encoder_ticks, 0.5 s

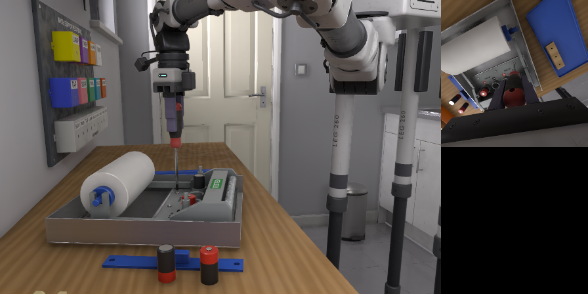R joints -36 108 82 123 70 86 -45, 586 -185 179, -1 0 -100, -67 -74 1, 31. Torso joints 675. Base. Camera 861 564 278, -45 -87 -19, -89 46 -1
1634,3278,2983,3443,2846,3031,1536,31,675,0,0,2048

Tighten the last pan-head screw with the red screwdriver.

1640,3285,2991,3439,2843,3026,806,21,675,0,0,2048
